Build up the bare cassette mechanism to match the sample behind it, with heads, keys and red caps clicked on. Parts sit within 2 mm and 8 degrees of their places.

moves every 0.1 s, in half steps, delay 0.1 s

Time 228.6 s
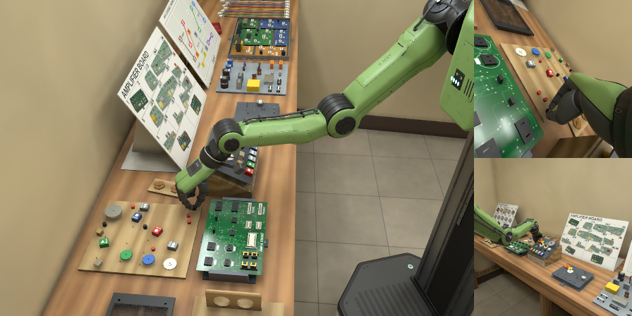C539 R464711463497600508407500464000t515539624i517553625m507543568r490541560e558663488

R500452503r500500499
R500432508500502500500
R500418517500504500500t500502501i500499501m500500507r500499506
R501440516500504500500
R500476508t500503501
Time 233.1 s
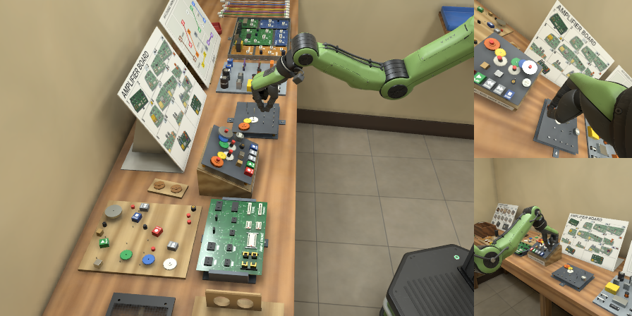C539 R515684537503600508405501532000t514540624i517551626m507543569r490541561e605661534

R509516614501536501500
R511522613500534500500
R511528607501532499500
R509534597500526500500
R507540576500520500500
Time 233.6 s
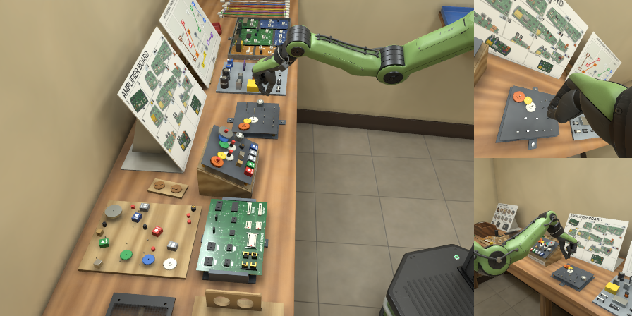C539 R516688563505600507418500557000t514540624i517551626m507543569r490541561e606658544

R505542555500512500500
R505538532
R505528515
hold
R501504501
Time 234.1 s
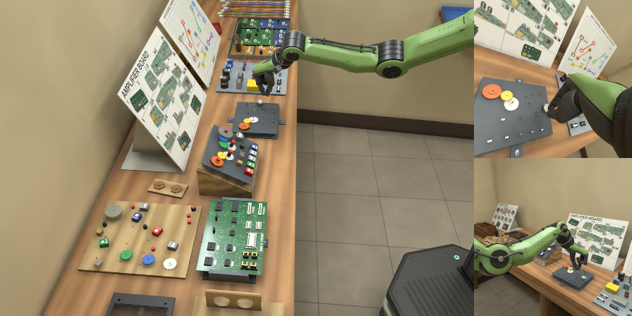C539 R518698576506600506424501565000t514540624i517551626m507543569r490541561e607656548

hold
hold
R498484484500498500500i500498499
R497468469500494500500t501499499i500503500m500500502r500499501
R496454449501490501500t500492500i498510501m500500504r500499504
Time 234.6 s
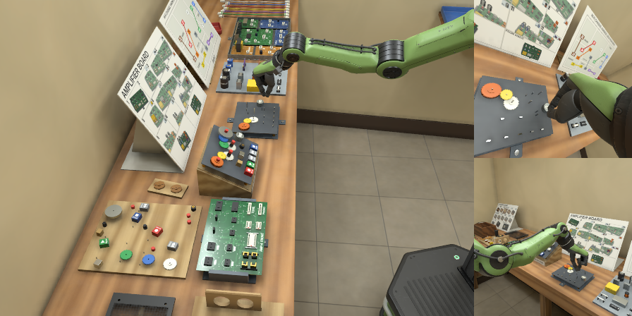C539 R518698575506600506424500565000t514540624i517551626m507543569r490541561e607657548

R496450435500484500500t500488500i498514500m500500505r500499505
R494450417500478500500
R490452404500474500500t500495501i499506500
R491458397500470500500
R489466393500468500500
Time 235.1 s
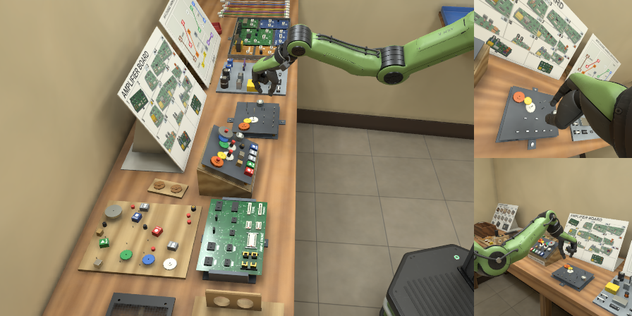C539 R516684555504600508413500550011t514528624i515565626m507543574r490540566e606659540

R489474390499466499500
R489478390499464499500t500501500
R491482388500464500500
R489488387500462500500
R489492387500462500500
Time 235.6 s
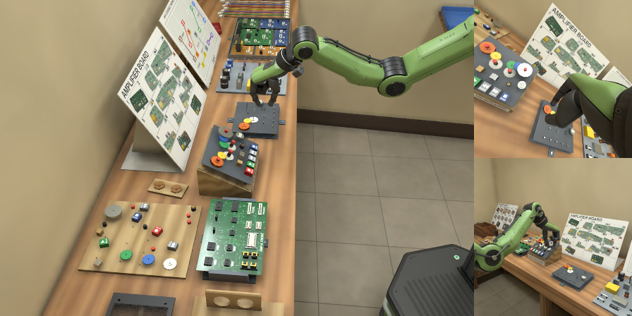C539 R514678527502600509402500520010t515529625i515566626m507543574r490540566e603661526

R489492387500464500500
R492496387500464500500
R491498386500466500500
R491500386500466500500
R491502388500468500500
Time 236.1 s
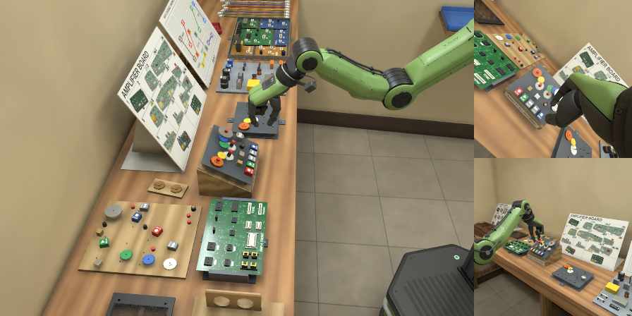C539 R511677502499600509400500491010t515529625i515566626m507543574r490540566e601660513

R492504393500470500500
R492502401500472500500
R494500417500478500500
R496500435499484501500
R499500463499490501500
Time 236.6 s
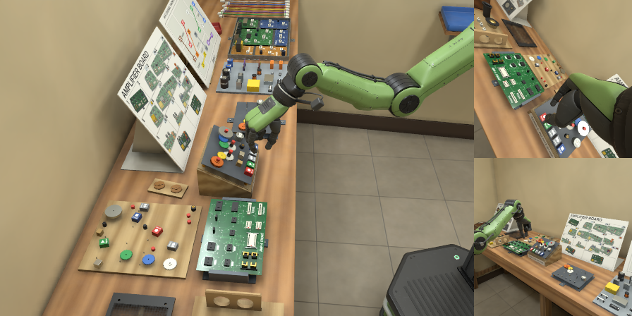C539 R509678475497600508407501464010t515529625i515566626m507543574r490540566e598654497

hold
R501500499500500500500
hold
B501500500
B508500500
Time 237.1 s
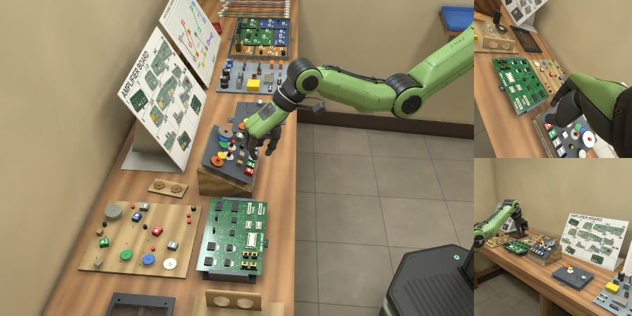C539 R509678472496600508408500461010t515529625i515566626m507543574r490540566e598654496

B521500501
B536500501
R490508499 B549500501
B558500501
B563500501
